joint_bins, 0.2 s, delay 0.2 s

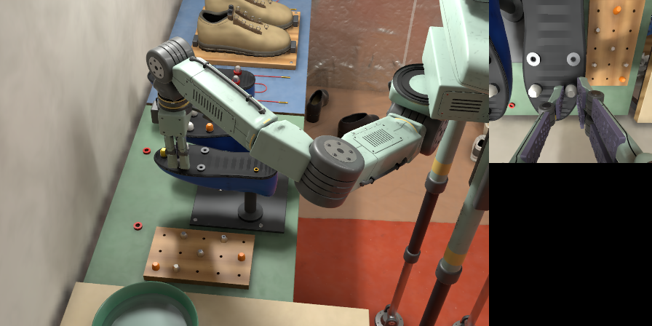R joints -63 108 78 96 -109 -99 -38, 716 100 959, 0 0 -100, -1 100 0, 19. Torso joints 599. Base. Camera 467 1027 1869, 9 -71 -70, -99 -12 0

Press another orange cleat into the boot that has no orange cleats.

128 128 128 128 128 128 128 57 128 128 128 128
